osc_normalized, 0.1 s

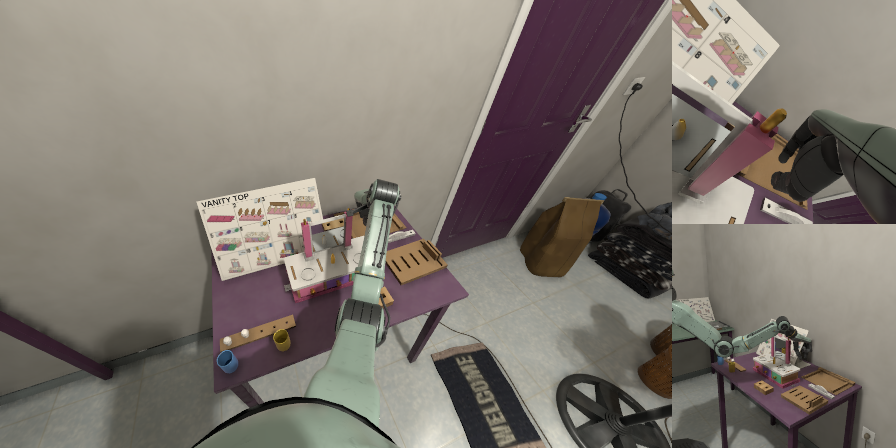R 711 -409 166, 7 -13 -99, 98 -17 9, 7, tips 19 38 148, 21 75 150, 7 52 90, -14 48 80. Base. Head -23 43. Camera 110 -33 805, 66 -29 -69, -40 -92 0

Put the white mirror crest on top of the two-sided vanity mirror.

[0.000, 0.000, 0.000, 0.000, 0.000, 0.000, 0.88, 0.000, 0.000, 0.000, 0.000, 0.000, 0.000, 0.000, 0.000, 0.000, 0.000, 0.000, 0.000, 0.056, 0.000, 0.000, 0.000, 0.000]
